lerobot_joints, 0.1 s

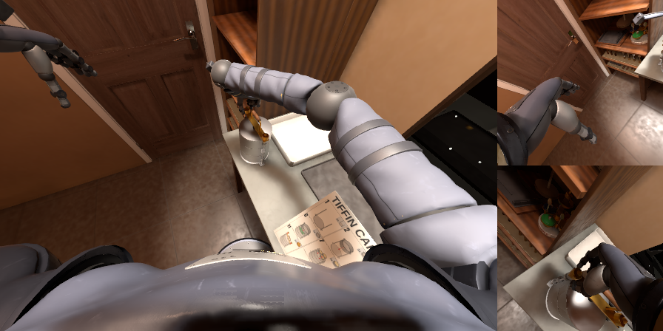R joints 83 -6 -96 48 53 -91 106, 667 1 1009, 0 0 -100, 66 -75 0, 17, tips 16 24 125, 17 68 126, 6 45 69, -10 42 62, -22 41 55. L joints 62 77 -29 113 78 -91 28, 480 401 1242, 0 0 -100, -100 0 0, 96, tips 15 12 123, 21 -106 124, 4 -106 125, -13 -107 122, -28 -104 102. Torso joints 789. Base. Camera 118 0 1484, 51 0 -86, 0 -100 0
{"right_j1.pos": 83.5, "right_j2.pos": -6.1, "right_j3.pos": -96.2, "right_j4.pos": 48.2, "right_j5.pos": 53.2, "right_j6.pos": -91.2, "right_j7.pos": 106.2, "right_grip.pos": 18, "right_thumb_x.pos": 15.6, "right_thumb_y.pos": 24.4, "right_thumb_z.pos": 125.0, "right_index_x.pos": 16.7, "right_index_y.pos": 68.1, "right_index_z.pos": 125.7, "right_middle_x.pos": 6.2, "right_middle_y.pos": 44.5, "right_middle_z.pos": 69.5, "right_ring_x.pos": -9.7, "right_ring_y.pos": 42.3, "right_ring_z.pos": 61.7, "right_little_x.pos": -21.9, "right_little_y.pos": 40.9, "right_little_z.pos": 55.5, "left_j1.pos": 62.1, "left_j2.pos": 77.5, "left_j3.pos": -29.4, "left_j4.pos": 112.5, "left_j5.pos": 78.1, "left_j6.pos": -90.9, "left_j7.pos": 28.2, "left_grip.pos": 100, "left_thumb_x.pos": 15.1, "left_thumb_y.pos": 12.0, "left_thumb_z.pos": 123.1, "left_index_x.pos": 21.1, "left_index_y.pos": -105.7, "left_index_z.pos": 124.2, "left_middle_x.pos": 4.0, "left_middle_y.pos": -106.2, "left_middle_z.pos": 125.3, "left_ring_x.pos": -12.5, "left_ring_y.pos": -106.9, "left_ring_z.pos": 121.5, "left_little_x.pos": -28.1, "left_little_y.pos": -104.4, "left_little_z.pos": 102.2, "t1.pos": 789.3, "forward.pos": 0.0, "left.pos": 0.0, "turn_left.pos": 0.0}

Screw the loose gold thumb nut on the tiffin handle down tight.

{"right_j1.pos": 83.5, "right_j2.pos": -6.2, "right_j3.pos": -96.2, "right_j4.pos": 48.0, "right_j5.pos": 53.2, "right_j6.pos": -91.2, "right_j7.pos": 106.2, "right_grip.pos": 10, "right_thumb_x.pos": -0.4, "right_thumb_y.pos": 31.4, "right_thumb_z.pos": 125.0, "right_index_x.pos": 31.7, "right_index_y.pos": 62.1, "right_index_z.pos": 125.7, "right_middle_x.pos": 6.2, "right_middle_y.pos": 44.5, "right_middle_z.pos": 68.6, "right_ring_x.pos": -9.7, "right_ring_y.pos": 42.4, "right_ring_z.pos": 61.9, "right_little_x.pos": -21.7, "right_little_y.pos": 40.9, "right_little_z.pos": 55.5, "left_j1.pos": 62.1, "left_j2.pos": 77.4, "left_j3.pos": -29.4, "left_j4.pos": 112.5, "left_j5.pos": 78.1, "left_j6.pos": -90.9, "left_j7.pos": 28.2, "left_grip.pos": 100, "left_thumb_x.pos": 15.1, "left_thumb_y.pos": 12.0, "left_thumb_z.pos": 123.1, "left_index_x.pos": 21.1, "left_index_y.pos": -105.7, "left_index_z.pos": 124.2, "left_middle_x.pos": 4.0, "left_middle_y.pos": -106.2, "left_middle_z.pos": 125.3, "left_ring_x.pos": -12.5, "left_ring_y.pos": -106.9, "left_ring_z.pos": 121.5, "left_little_x.pos": -28.1, "left_little_y.pos": -104.4, "left_little_z.pos": 102.2, "t1.pos": 789.3, "forward.pos": 0.0, "left.pos": 0.0, "turn_left.pos": 0.0}
